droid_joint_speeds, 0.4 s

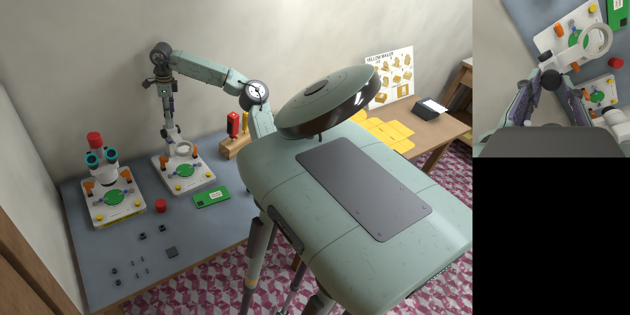R joints 23 117 -84 70 -66 105 -12, 768 158 265, -1 -1 -100, -90 44 1, 36. Torso joints 620. Base. Camera -263 492 1036, 60 -40 -69, -50 -86 6

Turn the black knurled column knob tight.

[0.00, 0.02, -0.02, -0.01, 0.03, -0.01, 0.27, 0.74, 0.000, 0.000, 0.000, 0.000]
